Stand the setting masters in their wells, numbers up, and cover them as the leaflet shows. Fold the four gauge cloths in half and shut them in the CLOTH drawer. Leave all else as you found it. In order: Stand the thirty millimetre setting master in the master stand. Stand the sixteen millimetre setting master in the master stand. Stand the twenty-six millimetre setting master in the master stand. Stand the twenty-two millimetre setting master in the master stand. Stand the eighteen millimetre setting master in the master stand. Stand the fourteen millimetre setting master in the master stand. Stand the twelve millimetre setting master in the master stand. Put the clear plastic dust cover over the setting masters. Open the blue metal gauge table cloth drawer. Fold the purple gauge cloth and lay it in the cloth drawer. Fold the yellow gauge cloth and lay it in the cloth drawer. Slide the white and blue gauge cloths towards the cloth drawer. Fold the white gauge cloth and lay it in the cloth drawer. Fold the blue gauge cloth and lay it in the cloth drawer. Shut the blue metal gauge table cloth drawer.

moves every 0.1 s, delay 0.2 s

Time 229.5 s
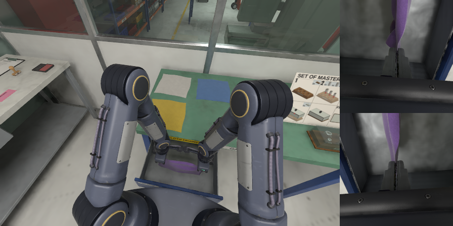C550 R542692319500600500519500598002e550556304 L493692329500600500481500402002e473558320 E510550

R504499523 L504499523
R504499523 L505499523
R504498523 L505499523
R505498521501501500500 L504499521
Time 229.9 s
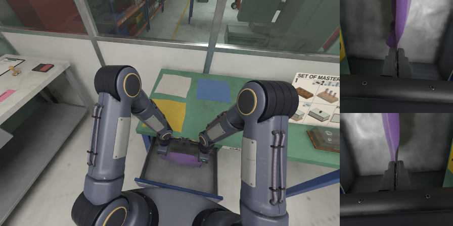C550 R544691330500600500519500598002e556559307 L495691340500600500481500402002e467561324 E510550

R504499519 L504498519
R503499515 L503499515
R502499510 L502499510
R501499505 L501499505
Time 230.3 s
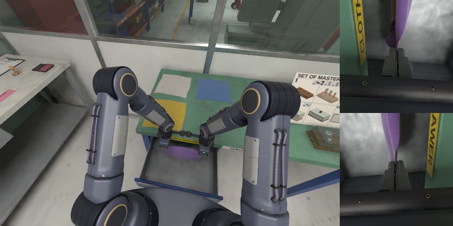C550 R545691339500600500520500598002e559561308 L496691349500600500481500402002e464564327 E510550

hold
hold
hold
hold
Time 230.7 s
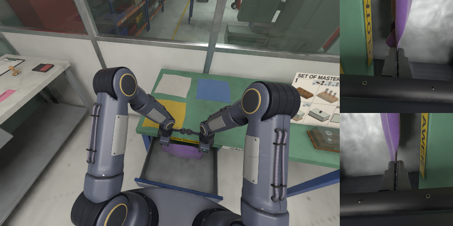C550 R546691340500600500520500598002e559561309 L497691350500600500481500402002e464564328 E510550

hold
hold
Le509498497
Le516496494
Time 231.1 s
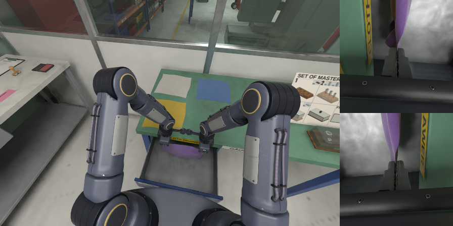C550 R546691340500600500520500598002e559561309 L496691349500600500481500402002e464564328 E510550

Le517497494
R500501498 L500500499e515498495
R500504498499499500500 L499503498
R500507497 L499507497500500501500
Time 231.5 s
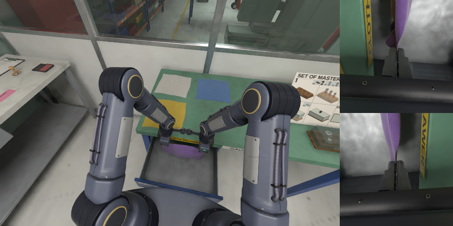C550 R545691340500600500520500598002e559561309 L496691350500600500481500402002e471562325 E510550

R499510496 L499511496
R499512494 L499513495500500500500
R499513492 L499513493
R499512492 L498512492
